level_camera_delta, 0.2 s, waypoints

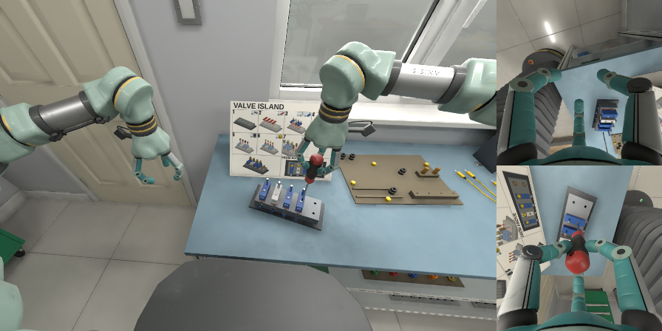R 180 370 360, 1 100 0, -53 1 -85, 25, tips 0 -22 146, 17 9 145, -19 9 146. L -241 414 371, -1 100 0, -19 0 98, 62, tips 0 39 147, 34 -19 146, -34 -20 146. Base. Head 5 46. Camera 1393, 0 72 69, 100 0 0

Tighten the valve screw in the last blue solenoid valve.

R501499501500429500485t498521490i489491494m522479483 L500500500500500500501t500500500i500500500m499500500 B500500500
